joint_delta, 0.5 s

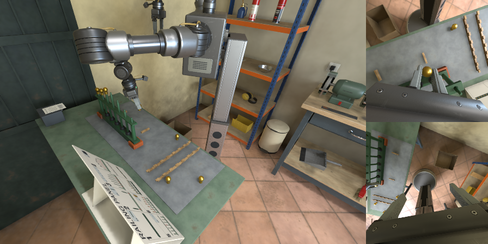R joints 156 17 -125 129 -41 42 -159, 361 -138 506, 0 0 -100, 0 -100 0, 110. L joints 93 45 -114 128 -67 3 15, 346 266 198, -23 -11 -97, -43 90 0, 24. Torso joints 906. Base. Camera -37 1026 710, 14 -79 -60, -98 -21 6

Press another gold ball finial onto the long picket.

R501500500499500502499500 L605506538354469658583477 T499 B500500500
